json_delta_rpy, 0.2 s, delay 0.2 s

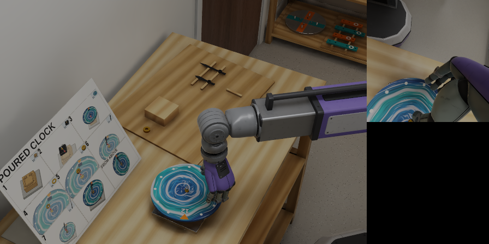R 581 246 141, 43 -30 -85, -71 48 -52, 52, tips 15 15 122, 21 85 123, 4 80 123, -13 81 119, -27 81 106. Base. Camera 390 1247 1369, 18 -69 -70, -96 -26 1

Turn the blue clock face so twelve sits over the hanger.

{"arm": {"position": {"x": 23.5, "y": -2.7, "z": -18.5}, "rotation": {"roll": 5.3, "pitch": 7.7, "yaw": 0.5}, "grip": 0.93, "thumb": {"thumb_x": 0.0, "thumb_y": -7.3, "thumb_z": 0.1}, "index": {"index_x": 0.1, "index_y": 6.2, "index_z": -1.9}, "middle": {"middle_x": 0.0, "middle_y": 7.3, "middle_z": 0.0}, "ring": {"ring_x": 0.0, "ring_y": 5.7, "ring_z": 0.0}, "little": {"little_x": 0.4, "little_y": 4.3, "little_z": -1.9}}}
